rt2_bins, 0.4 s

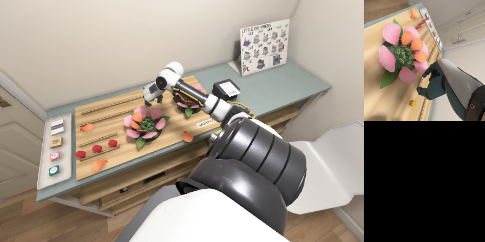R 477 -415 125, 28 -25 -93, 53 85 -7, 18, tips 15 24 125, 15 70 126, 7 43 74, -10 40 66, -22 39 60. Base. Head -53 53. Camera 36 -65 691, 36 -48 -80, -80 -60 0

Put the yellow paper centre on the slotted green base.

0 148 95 118 157 148 42 207 128 128 128 128 128 128 128 128 128 128 128 128 128 128 128 128 128 128 128 128
